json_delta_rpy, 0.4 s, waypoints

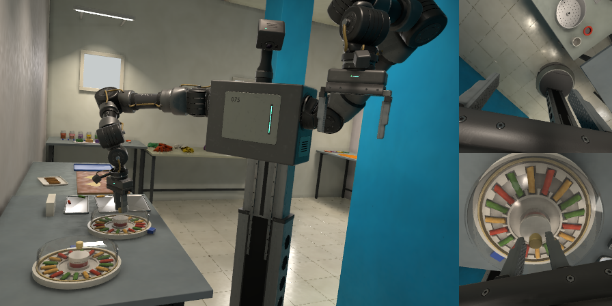R 281 -439 84, -12 3 -99, -19 -98 0, 32. L 488 403 486, 0 0 -100, 0 -100 0, 110. Base. Camera 1261 544 509, -87 -47 -13, -49 87 9

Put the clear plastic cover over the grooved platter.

{"right": {"position": {"x": -0.1, "y": 0.0, "z": 10.7}, "rotation": {"roll": -0.1, "pitch": 0.0, "yaw": 0.0}}, "left": {"position": {"x": -0.2, "y": 0.2, "z": 0.0}}}
